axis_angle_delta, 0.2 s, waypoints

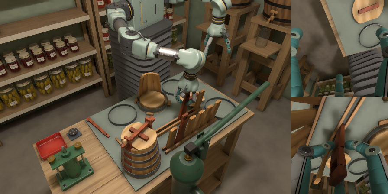R 608 -301 163, -9 2 -100, -98 18 9, 23, tips 0 -19 147, 17 10 147, -16 10 147. L 544 26 276, 0 0 -100, 0 -100 0, 142, tips 0 82 147, 71 -41 147, -71 -41 147. Base. Camera 1027 -977 856, -54 53 -65, 72 69 -4

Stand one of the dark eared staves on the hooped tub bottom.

right position: -0.1 0.0 -0.7; rotation: -0.09 -0.95 0.30 0.1; gripper: 1.4; thumb: 0.0 0.4 0.0; index: -0.5 -0.3 0.0; middle: 0.4 -0.2 -0.2
left position: 0.0 0.0 0.0; rotation: -0.68 -0.71 0.20 0.1
base: 0.0 0.0 0.0
